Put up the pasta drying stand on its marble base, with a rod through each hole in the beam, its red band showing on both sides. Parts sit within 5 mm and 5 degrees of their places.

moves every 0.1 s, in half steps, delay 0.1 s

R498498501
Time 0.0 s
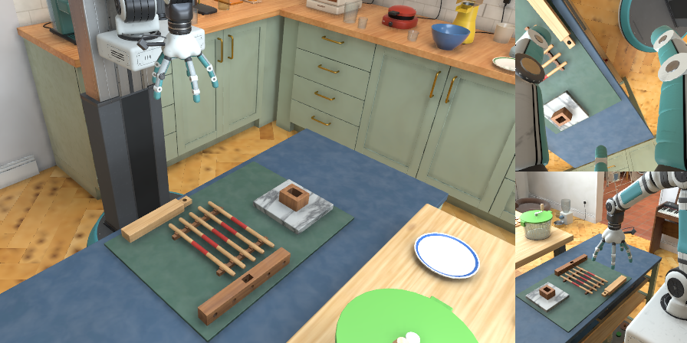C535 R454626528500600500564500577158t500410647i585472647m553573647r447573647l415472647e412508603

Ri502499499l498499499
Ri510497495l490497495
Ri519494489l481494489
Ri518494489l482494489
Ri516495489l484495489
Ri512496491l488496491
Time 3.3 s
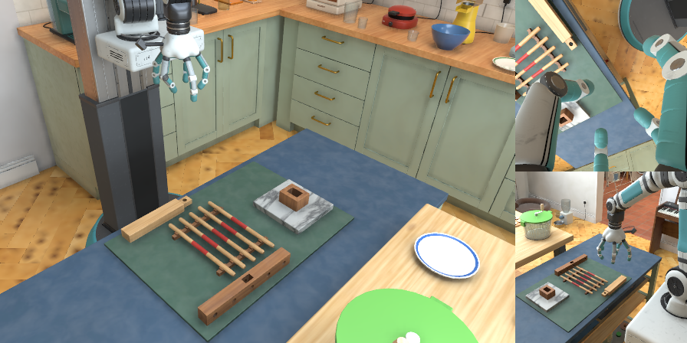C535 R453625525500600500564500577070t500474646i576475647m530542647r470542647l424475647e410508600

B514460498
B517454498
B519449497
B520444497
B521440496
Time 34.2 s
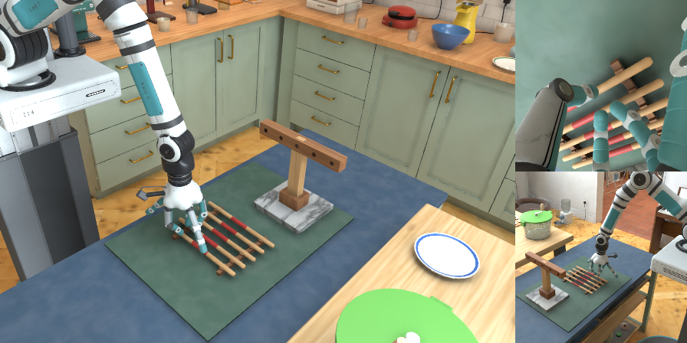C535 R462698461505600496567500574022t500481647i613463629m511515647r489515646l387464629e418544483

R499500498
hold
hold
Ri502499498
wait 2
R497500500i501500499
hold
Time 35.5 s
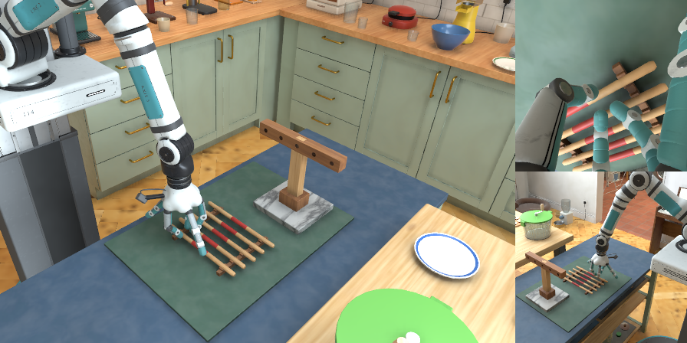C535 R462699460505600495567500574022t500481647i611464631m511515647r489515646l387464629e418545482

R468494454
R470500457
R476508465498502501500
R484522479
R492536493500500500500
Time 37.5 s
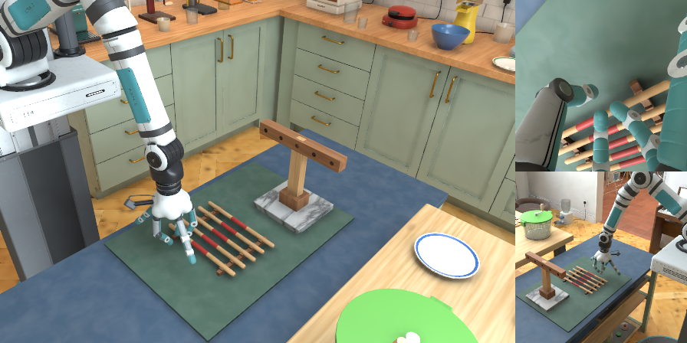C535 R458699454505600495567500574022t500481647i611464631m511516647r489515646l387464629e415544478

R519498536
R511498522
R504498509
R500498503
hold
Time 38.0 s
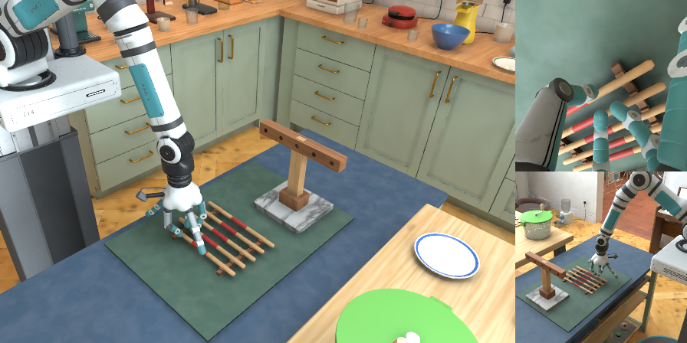C535 R462699461505600495567500574022t500481647i611464631m511516647r489515646l387464629e418545483

hold
R497514500
R496528501
R496530501
R497524500
R497512500
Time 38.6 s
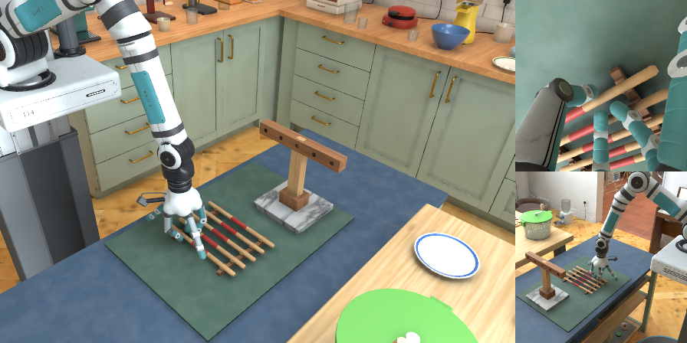C535 R462703461505600495567500574022t500481647i611464631m511516647r489515646l387464629e420548482

hold
hold
hold
Rt500504500m498497500r502497500
Rt500505500m497495500r503496500
Rt500505500r503496500
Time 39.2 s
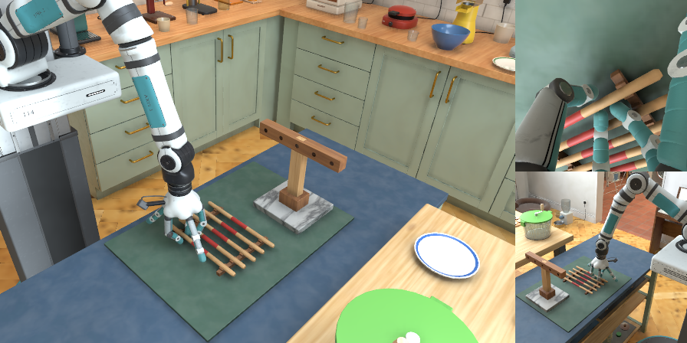C535 R462705461505600495567500574022t500481647i611464631m511516647r489515647l387464629e421550482

Rt500505500m497495500r503496500
Rt500505500m499499499r500500499
Rt500501499m498498498r501498498
R497500500t500507496i500500499m496493496r504493496l502500502
Rt500512492i497501502m493489493r508489493l506502505
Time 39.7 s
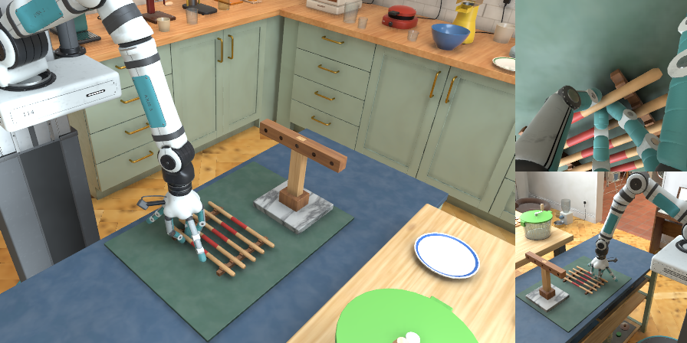C535 R462705461505600495567500574013t500487648i611464631m508513647r491513647l387464629e421549482

Rt500516490i494502505m491486491r509487491
Rt500515490i495502504r508488492l506502505
Ri496501503l506502505
Rm493487492l506502505
Ri499500500l506502504
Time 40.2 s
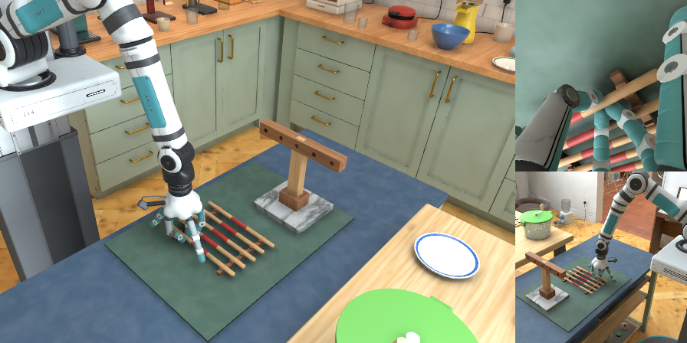C535 R462706461505600495567500574009t500489646i601467639m507511646r493511646l395466636e421550482

Rl507502504
Rr507488493l507502504
Ri503499498l507502504
R497488500l507502504
R497474500500498500500
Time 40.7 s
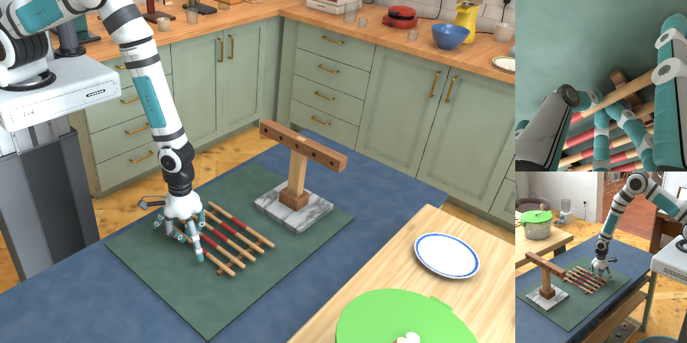C535 R462706461505600495567500574009t500489646i596469643m507511646r493511646l404469642e421550482

R509458496499486498500
R529444488496466498500
R548434481493448498500
R570432473492440496500
R582432469492440496500r506488492l501500500
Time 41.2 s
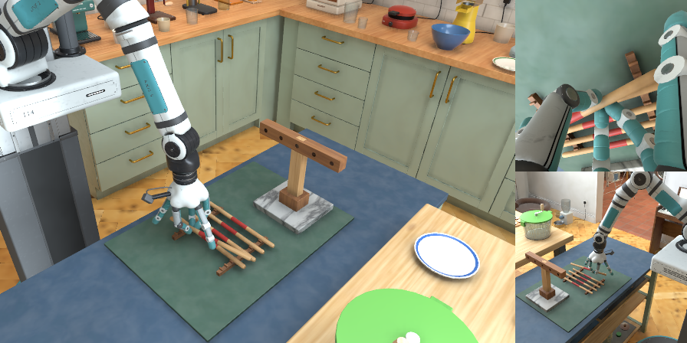C535 R467695459507600494553501585009t500488646i598468642m507510646r493511646l409471645e417543484

R586432468492440496500
R589432468490438497500
R587434470490438497500
R587434470489438496500
R587434470488438497500
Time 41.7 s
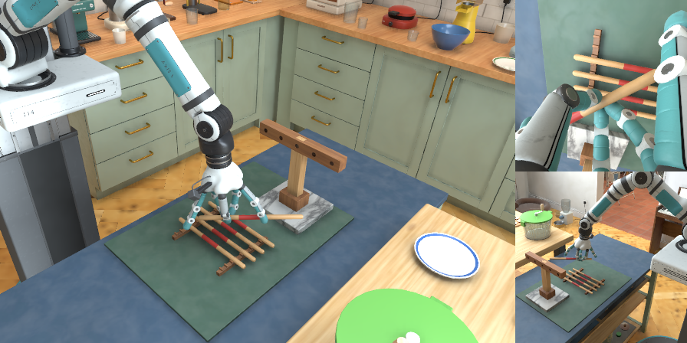C535 R491677451514599492497508600009t500488646i598468641m507510646r493510646l411471645e417542485

R582436473488442497500t500516490m494488492r505488493
R578440477489446496500
R567446482489450496500
R553454490490456497500
R537462500492466499500
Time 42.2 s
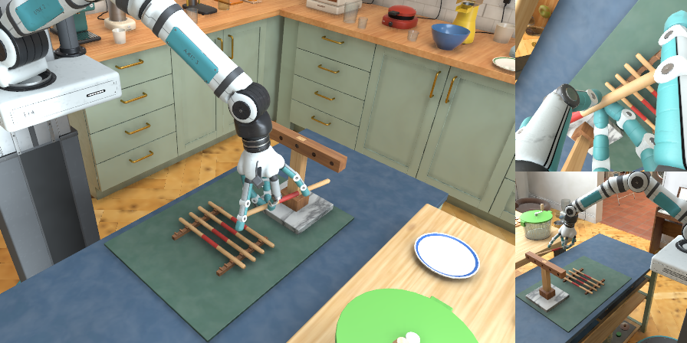C535 R516659444521597491441520579009t500488646i598468641m507510646r493510646l411471645e421547484

R519474506493480498500
R508484507498490497500
Rm495487493
hold
hold
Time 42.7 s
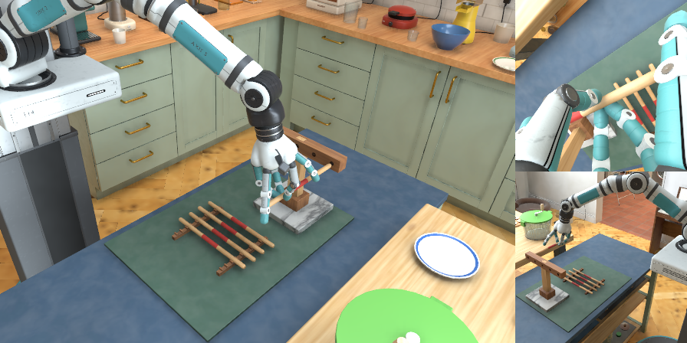C535 R522653444524597491428524566009t500488646i598468641m507510646r493510646l411471645e422548485

R497498500
hold
hold
R498496504498500501500
R500494507497502500500
R504494512
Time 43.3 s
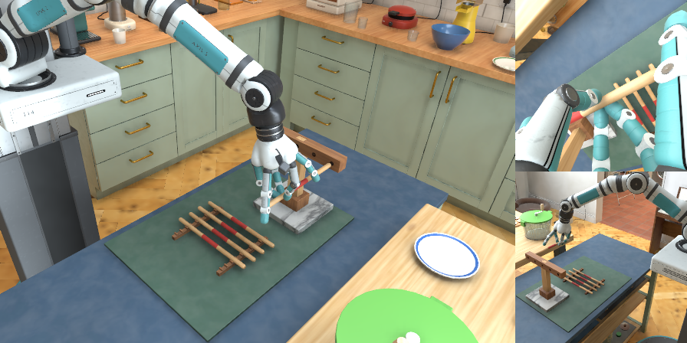C535 R523653445524597491428524566009t500488646i598468641m507510647r493510646l411471645e422548485

R507496512
R508498511
R507498510
R502498506
hold
